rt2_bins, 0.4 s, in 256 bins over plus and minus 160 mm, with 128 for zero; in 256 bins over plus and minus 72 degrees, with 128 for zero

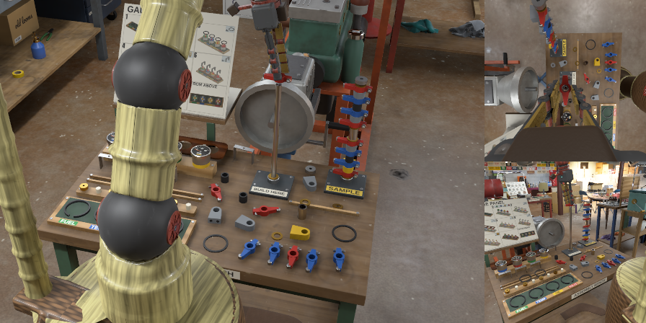R 701 6 1139, 4 -22 -97, -98 -18 0, 25. Camera -550 -412 1806, 75 31 -59, 39 -92 2

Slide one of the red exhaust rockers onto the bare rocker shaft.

0 128 128 120 128 128 128 226
